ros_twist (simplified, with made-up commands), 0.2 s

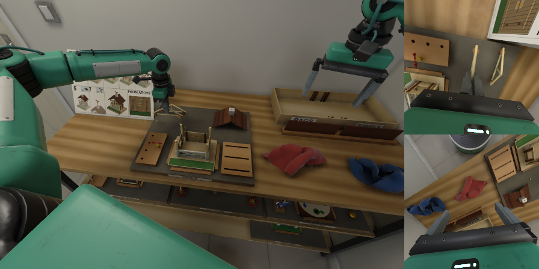R 624 -99 314, 1 0 -100, 0 100 0, 110. L 592 433 111, 0 0 -100, 95 31 0, 5. Camera 128 37 574, 62 30 -72, 44 -90 0

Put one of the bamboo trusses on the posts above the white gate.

right_twist: {linear: {x: 0.000, y: 0.000, z: 0.000}, angular: {x: 0.00, y: 0.00, z: 0.00}}
right_gripper: {position: 0.110}
left_twist: {linear: {x: -0.076, y: -0.118, z: 0.165}, angular: {x: 0.00, y: 0.00, z: 0.00}}
left_gripper: {position: 0.000}
